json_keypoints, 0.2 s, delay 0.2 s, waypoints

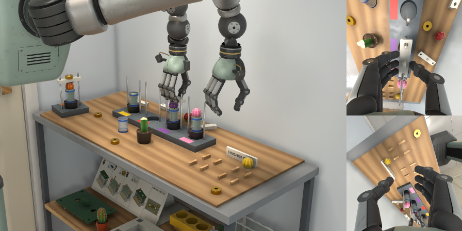R 559 -207 1058, -3 0 -100, -98 20 3, 47, tips 0 -33 145, 23 31 147, 0 32 147, -23 31 147. L 584 113 990, -4 -1 -100, 97 22 -4, 21, tips 0 20 145, 23 -19 146, 0 -19 146, -23 -19 147. Base. Camera -300 -1345 1578, 48 80 -36, 86 -51 1
{"right": {"points": [562.1, -207.6, 1177.8, 591.5, -214.2, 1056.8, 525.6, -200.4, 1058.9], "thumb": [0.0, -33.5, 144.8], "index": [23.0, 31.2, 146.8], "middle": [0.0, 31.6, 146.7], "ring": [-23.0, 31.1, 146.7]}, "left": {"points": [588.2, 113.9, 1109.4, 603.8, 117.2, 988.7, 563.9, 108.2, 990.3], "thumb": [0.0, 19.6, 144.6], "index": [23.0, -18.8, 146.2], "middle": [0.0, -19.0, 146.5], "ring": [-23.0, -19.1, 146.7]}, "base": [0.0, 0.0, 0.000]}

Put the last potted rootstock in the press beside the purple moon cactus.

{"right": {"points": [562.5, -207.6, 1177.7, 591.3, -214.8, 1056.7, 525.6, -201.1, 1058.9], "thumb": [0.0, -34.0, 144.7], "index": [23.0, 30.8, 146.6], "middle": [0.0, 31.4, 146.2], "ring": [-23.0, 31.5, 146.7]}, "left": {"points": [587.2, 113.1, 1130.7, 611.1, 118.3, 1009.7, 554.5, 105.4, 1011.9], "thumb": [0.0, 28.4, 144.6], "index": [23.0, -26.3, 146.3], "middle": [0.0, -27.1, 146.5], "ring": [-23.0, -26.9, 146.7]}, "base": [0.1, -0.3, 0.000]}
